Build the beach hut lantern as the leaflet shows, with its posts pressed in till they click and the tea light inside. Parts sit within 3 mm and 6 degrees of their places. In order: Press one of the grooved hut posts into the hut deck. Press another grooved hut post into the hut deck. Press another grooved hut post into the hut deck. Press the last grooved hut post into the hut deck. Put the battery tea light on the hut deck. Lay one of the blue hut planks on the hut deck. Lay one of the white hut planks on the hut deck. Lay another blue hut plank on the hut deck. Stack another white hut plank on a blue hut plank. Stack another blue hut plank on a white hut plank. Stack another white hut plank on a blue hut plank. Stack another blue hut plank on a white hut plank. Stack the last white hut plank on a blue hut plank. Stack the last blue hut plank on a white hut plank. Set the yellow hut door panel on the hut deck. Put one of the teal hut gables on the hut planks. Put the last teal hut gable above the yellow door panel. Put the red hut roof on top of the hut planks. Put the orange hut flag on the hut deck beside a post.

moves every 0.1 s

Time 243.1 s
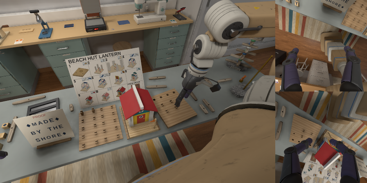C548 R543603338493600500431495428050t500467646i500533647e597524335 L400579266499600500579500561126t500575646i500426647e378503221 E462548

hold
hold
hold
hold
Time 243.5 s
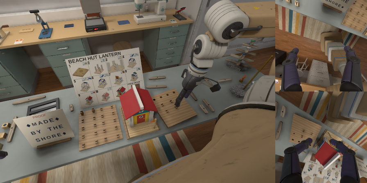C548 R543603338493600500431495428050t500467646i500533647e597524335 L400579266499600500579500561126t500575646i500426647e378503221 E462548

hold
hold
hold
hold
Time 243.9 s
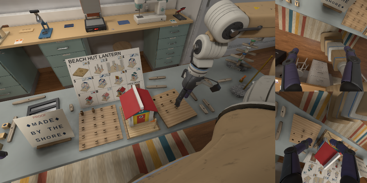C548 R543603338493600500431495428050t500467646i500533647e597524335 L400579266499600500579500561126t500575646i500426647e378503221 E462548

done
